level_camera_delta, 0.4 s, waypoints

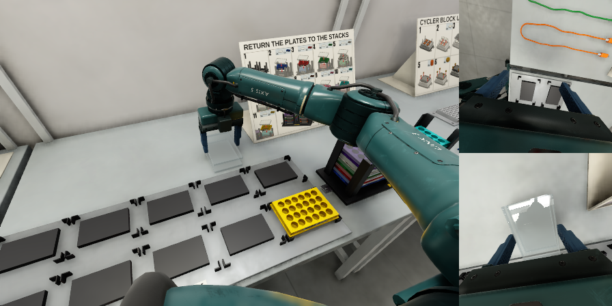R -24 409 476, 0 100 0, 94 0 33, 85. L -495 280 30, -1 100 -2, -31 2 95, 104. Base. Head -18 43. Camera 444, 0 68 73, 100 0 0

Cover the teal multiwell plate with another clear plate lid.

R537424498499525500491 L500500500
